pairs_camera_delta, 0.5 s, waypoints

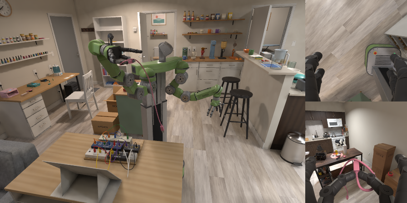R -116 -203 784, 75 38 -55, -66 34 -67, 126, tips 18 -83 142, 18 82 143, -18 10 145, -18 -8 143. L 610 114 1666, 3 90 43, -81 27 -51, 126, tips 18 74 147, 18 -74 147, -18 -74 147, -18 74 147. Base. Camera 1775, -4 -90 -43

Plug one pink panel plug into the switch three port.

R: position x=-1 y=+0 z=+0 rotation rx=+0.0 ry=+0.0 rz=-0.1 grip=-1 thumb thumb_x=+0 thumb_y=+0 thumb_z=+0 index index_x=+0 index_y=+0 index_z=+0 middle middle_x=+0 middle_y=-13 middle_z=-6 ring ring_x=+0 ring_y=+14 ring_z=-7 | L: position x=-1 y=-1 z=+0 rotation rx=-0.1 ry=+0.0 rz=+0.0 | base forward=-100 left=-72 turn_left=-0.1
